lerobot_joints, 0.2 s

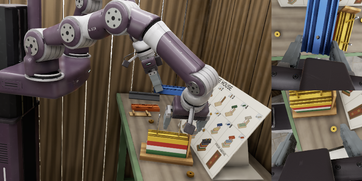R joints 24 67 -11 67 -149 -78 47, 543 -286 202, -6 58 -81, 99 11 0, 94. L joints -38 27 6 111 -50 23 84, 459 -35 244, 45 4 -89, 3 -100 -3, 57. Torso joints 815. Base. Camera 440 -1078 555, -6 95 -31, 99 10 9
{"right_j1.pos": 24.4, "right_j2.pos": 67.5, "right_j3.pos": -10.9, "right_j4.pos": 67.4, "right_j5.pos": -149.1, "right_j6.pos": -77.7, "right_j7.pos": 46.6, "right_grip.pos": 100, "left_j1.pos": -38.0, "left_j2.pos": 27.2, "left_j3.pos": 5.9, "left_j4.pos": 111.0, "left_j5.pos": -50.4, "left_j6.pos": 23.4, "left_j7.pos": 84.2, "left_grip.pos": 61, "t1.pos": 814.9, "forward.pos": 0.0, "left.pos": 0.0, "turn_left.pos": 0.0}

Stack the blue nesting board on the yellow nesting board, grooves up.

{"right_j1.pos": 24.4, "right_j2.pos": 67.4, "right_j3.pos": -10.9, "right_j4.pos": 67.4, "right_j5.pos": -149.1, "right_j6.pos": -77.7, "right_j7.pos": 46.6, "right_grip.pos": 100, "left_j1.pos": -42.7, "left_j2.pos": 32.8, "left_j3.pos": 4.8, "left_j4.pos": 104.4, "left_j5.pos": -45.5, "left_j6.pos": 24.7, "left_j7.pos": 82.7, "left_grip.pos": 51, "t1.pos": 814.9, "forward.pos": -0.1, "left.pos": 0.1, "turn_left.pos": 0.0}
